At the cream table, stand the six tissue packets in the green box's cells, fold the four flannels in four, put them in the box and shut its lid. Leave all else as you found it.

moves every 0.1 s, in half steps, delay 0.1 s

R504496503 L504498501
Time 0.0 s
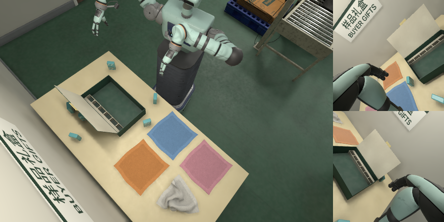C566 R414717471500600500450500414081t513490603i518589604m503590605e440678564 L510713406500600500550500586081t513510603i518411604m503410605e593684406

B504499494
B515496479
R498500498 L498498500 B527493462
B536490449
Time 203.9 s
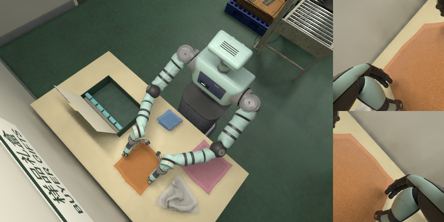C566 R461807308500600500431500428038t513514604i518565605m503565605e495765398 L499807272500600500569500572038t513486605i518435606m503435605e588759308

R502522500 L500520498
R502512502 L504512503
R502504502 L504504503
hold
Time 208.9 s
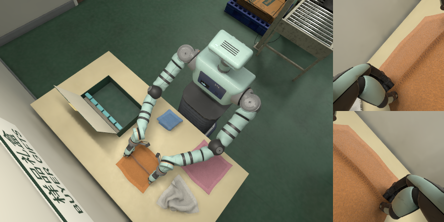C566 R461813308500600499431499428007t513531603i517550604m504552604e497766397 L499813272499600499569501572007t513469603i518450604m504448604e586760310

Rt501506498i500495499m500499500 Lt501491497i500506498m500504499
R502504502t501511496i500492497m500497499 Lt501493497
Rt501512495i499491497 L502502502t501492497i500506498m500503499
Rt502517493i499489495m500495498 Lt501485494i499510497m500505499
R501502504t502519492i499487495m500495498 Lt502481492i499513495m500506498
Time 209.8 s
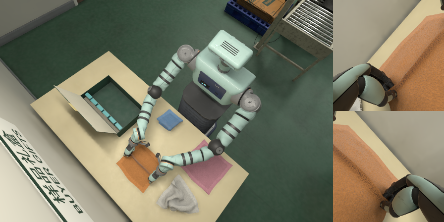C566 R461813308500600499431499428001t514535603i519548604m503548603e497766397 L499813272500600499569501572002t513466603i518452604m503452604e587761310

Lt503478489m501507497
Rt503521489 Li500516493
Ri500483493m501495498
L502504502
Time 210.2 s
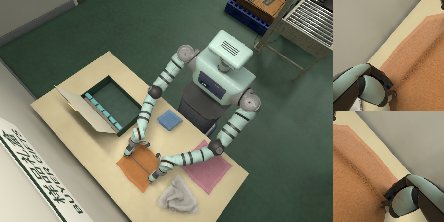C566 R461813308500600499431499428000t513535602i516548604m503547603e497766397 L499813272499600499569501572002t513466603i517452604m503452604e587761310

Rt503522489 L502504502t502477489m500507497
R502504502
Rm500494498
Lm501507497
hold
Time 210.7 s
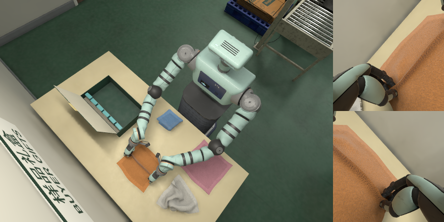C566 R461813308500600499431499428000t515534603i522546604m504547603e497766397 L499813272499600499569501572001t515466603i521453604m504453604e587761310

R502498502 L502498502
R502492502t501523489 L502492502
R502484502 L502484502
R503474505 L503474505m500508497
R505468507 L505466505502500498500t501477488
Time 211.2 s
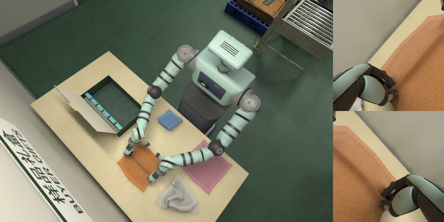C566 R461812308500600500431500428000t515535603i522546605m504547604e496766398 L499811272500600500569500572001t515466603i521453604m504453604e587760309

R505466507502500498500m500494497 L507466505
R507464507 L508464510t501476488i496516493
R508460510502500498500t501523488 L510460510502500498500
R508458512 L510458510
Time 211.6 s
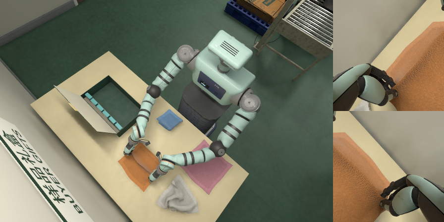C566 R462805309501600501431501428000t515535603i522546605m503546603e495766398 L500804273501600501569499572001t515466603i520453604m504453604e589759307

R510458510502500498500 L510456512502500498500i499517493
R510456512 L512456512
R512456512502500498500i494484493 L512458512501500496500i500517492
R513460515503500496500 L515460515503500496500t503475488m500507497
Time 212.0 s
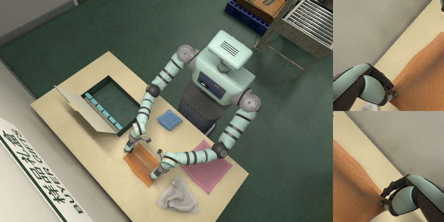C566 R464796311502600502431502428000t515535603i522546605m503546603e494765399 L502795275502600502569497572001t513467603i515453605m504454604e591758305

R515464519 L517462519
R518466522502500498500 L520466522502500498500
R520466522504500499500m501494497 L522468523503500496500t501474487i496517492m500508496
R522468523505500497500 L522470524503500496500
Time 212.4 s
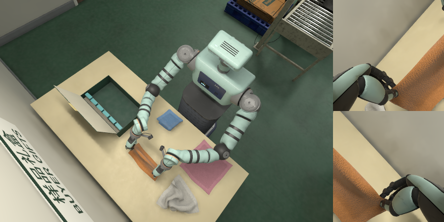C566 R467788315503600503431505428000t515535603i523546605m503546603e494766400 L505788278503600504569495572000t516467604i520454605m504455604e593757303

R522472524e497502506 L522474524
R524480525 L522480524502500498500e514498492
R522486524 L522484524
R519490520 L518488522
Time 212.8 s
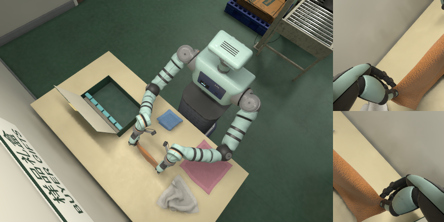C566 R472782320505600505431507428000t515535603i523546605m504546603e494769403 L511782284505600505569493572000t516466604i521453605m503458603e597758301

R513492515 L513492517
R506494509
L504498503
hold
